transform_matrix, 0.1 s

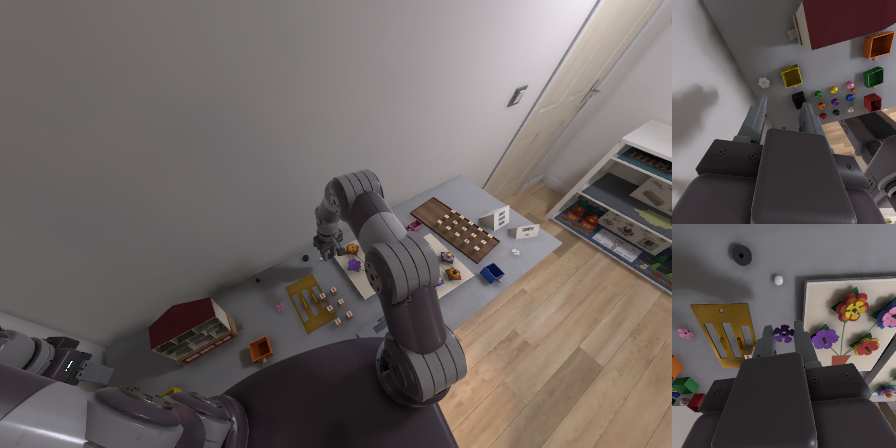R 496 -143 101, 0 1 -100, 38 -92 -1, 29. L 239 433 291, 1 0 -100, -28 -96 0, 48. Base. Head -17 50. Camera 16 -22 866, 62 -19 -76, -30 -96 0
right matrix: 0.923 0.384 -0.004 0.496 0.384 -0.923 0.007 -0.143 -0.001 -0.008 -1.000 0.101; gripper: 0.029
left matrix: 0.961 -0.278 0.005 0.239 -0.278 -0.961 0.001 0.433 0.005 -0.002 -1.000 0.291; gripper: 0.048
base: 0.000 0.000 0.000
head: -0.300 0.869

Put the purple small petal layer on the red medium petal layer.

right matrix: 0.939 0.344 -0.007 0.489 0.344 -0.939 -0.001 -0.198 -0.007 -0.002 -1.000 0.101; gripper: 0.027
left matrix: 0.961 -0.278 0.005 0.239 -0.278 -0.961 0.003 0.433 0.004 -0.004 -1.000 0.291
head: -0.298 0.869
